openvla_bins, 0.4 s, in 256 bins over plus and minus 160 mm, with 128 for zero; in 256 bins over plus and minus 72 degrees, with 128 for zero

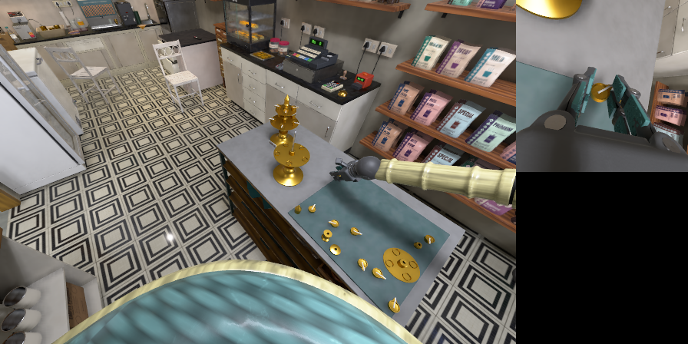R 387 6 937, -8 9 99, 76 -64 12, 31. Base. Camera 1646, 0 -67 -74

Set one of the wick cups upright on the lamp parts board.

135 133 124 142 126 153 0 128 128 128
